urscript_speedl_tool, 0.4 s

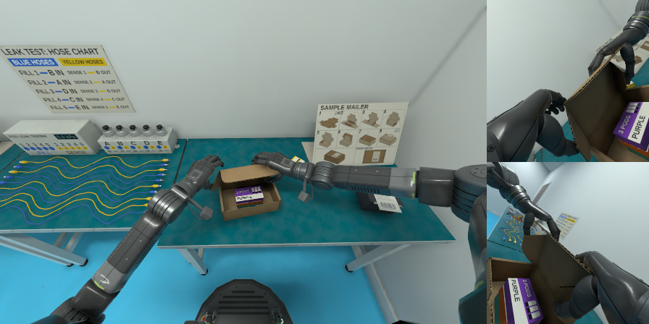R 67 523 420, -54 79 28, -67 -61 42, 67, tips 14 6 124, 21 87 125, 4 89 125, -13 89 121, -27 89 109. L -98 509 397, 25 80 54, -35 60 -72, 67, tips 13 -6 124, 21 -88 126, 4 -89 126, -13 -89 122, -28 -90 109. Base. Head 0 47. Camera 677, 0 74 67, 100 0 0

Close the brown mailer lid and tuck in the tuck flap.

speedl(in_tool([-0.013, 0.016, -0.001, 0.14, 0.13, 0.11]), a=5) # right
rq_move(88) # right
set_thumb([0.000, 0.000, 0.000]) # right
set_index([0.001, 0.004, 0.003]) # right
set_middle([0.000, 0.000, 0.000]) # right
set_ring([0.000, 0.000, 0.000]) # right
set_little([0.000, 0.000, 0.000]) # right
speedl(in_tool([0.036, -0.019, 0.007, -0.06, -0.07, -0.09]), a=5) # left
rq_move(75) # left
set_thumb([0.002, 0.002, 0.002]) # left
set_index([0.000, 0.000, 0.000]) # left
set_middle([0.000, 0.000, 0.000]) # left
set_ring([0.000, 0.000, 0.000]) # left
set_little([0.000, 0.000, 0.000]) # left
set_base([0.000, 0.000, 0.000])
set_head([0.00, 0.00])
